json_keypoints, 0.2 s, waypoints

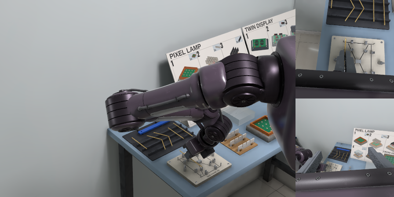R 429 -11 463, 49 79 -37, 85 -53 -2, 110. L 375 284 61, 46 33 -83, 58 -81 0, 2. Base. Camera -803 468 991, 86 -3 -51, -4 -100 0
{"right": {"points": [370.1, -105.6, 507.3, 373.6, 23.8, 464.1, 483.8, -45.2, 462.1]}, "left": {"points": [319.9, 244.6, 160.0, 381.3, 275.1, 60.9, 368.6, 292.9, 60.9]}, "base": [0.0, 0.0, 0.000]}

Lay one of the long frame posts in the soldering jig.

{"right": {"points": [370.5, -104.5, 507.2, 374.1, 24.9, 464.1, 484.2, -44.1, 462.0]}, "left": {"points": [318.9, 241.9, 143.1, 380.0, 272.8, 44.0, 368.1, 289.4, 44.0]}, "base": [0.1, -0.2, 0.000]}
